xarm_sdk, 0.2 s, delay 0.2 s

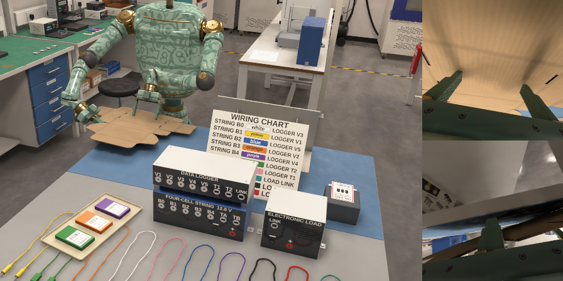R 566 -123 27, -2 82 -57, -100 -2 0, 0. L 388 1 38, 57 1 -82, -2 100 -1, 109. Base. Camera 2103 803 893, -86 -23 -46, -28 96 5
right.set_servo_cartesian([566.0, -123.2, 27.0, 180.0, 55.1, -88.8])
right.set_gripper_position(0)
left.set_servo_cartesian([388.2, 0.6, 38.0, -179.6, 34.8, -178.8])
left.set_gripper_position(842)
base.move(0.0, 0.0, 0.0)

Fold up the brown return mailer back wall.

right.set_servo_cartesian([564.6, -122.7, 28.3, 179.2, 55.3, -89.5])
left.set_servo_cartesian([389.8, -2.4, 11.8, -179.6, 42.9, -179.2])
